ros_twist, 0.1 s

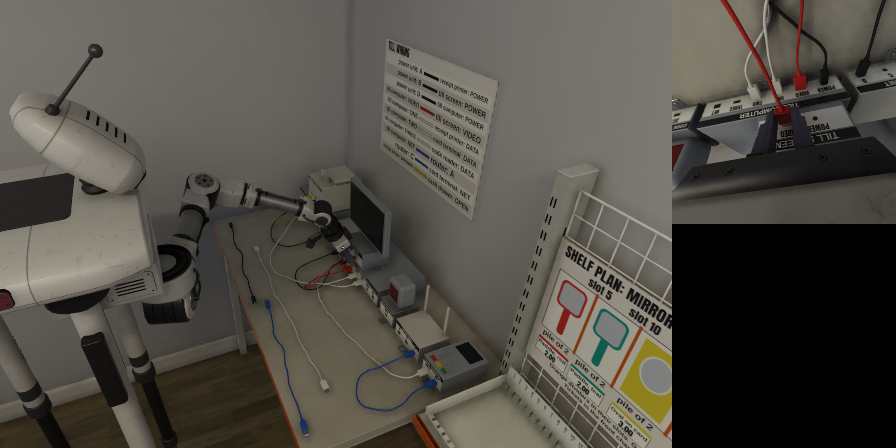R 811 265 903, 44 1 -90, -2 100 0, 20. Base. Camera 280 -862 1850, 33 77 -55, 92 -39 0

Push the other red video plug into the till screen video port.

twist: {linear: {x: 0.033, y: -0.005, z: -0.001}, angular: {x: 0.00, y: 0.00, z: 0.00}}
gripper: {position: 0.000}
cmd_vel: {linear: {x: 0.000, y: 0.000}, angular: {z: 0.00}}
